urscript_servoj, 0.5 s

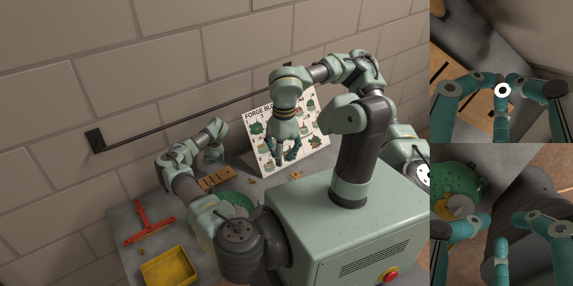R joints 114 17 -77 121 -99 116 47, 313 -25 329, 0 0 -100, -93 -36 0, 29, tips 0 -23 146, 20 11 146, -20 11 146. L joints 83 17 -92 70 -143 88 29, 684 106 83, 40 7 -91, 92 -6 40, 13, tips 0 14 146, 13 -8 146, -13 -8 146. Torso joints 273. Base. Camera -255 320 876, 78 -20 -59, -32 -94 -10
servoj([1.9877, 0.2991, -1.3389, 2.1105, -1.7333, 2.0317, 0.8287]) # right
rq_move(202) # right
set_thumb([0.000, -0.023, 0.146]) # right
set_index([0.020, 0.011, 0.146]) # right
set_middle([-0.020, 0.011, 0.146]) # right
servoj([1.4467, 0.2941, -1.5983, 1.2186, -2.5004, 1.5318, 0.5130]) # left
rq_move(231) # left
set_thumb([0.000, 0.014, 0.146]) # left
set_index([0.013, -0.008, 0.146]) # left
set_middle([-0.013, -0.008, 0.146]) # left
set_torso([0.273])
set_base([0.000, 0.000, 0.0000])

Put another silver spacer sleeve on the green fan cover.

servoj([1.9729, 0.4244, -1.3637, 2.1729, -1.7426, 2.0320, 0.7491]) # right
rq_move(203) # right
servoj([1.5599, 0.4447, -1.6375, 1.7695, -2.4101, 1.6762, 0.4307]) # left
rq_move(255) # left
set_thumb([0.000, 0.010, 0.144]) # left
set_index([0.005, -0.003, 0.142]) # left
set_middle([-0.005, -0.003, 0.142]) # left
set_base([0.000, 0.000, -0.0002])
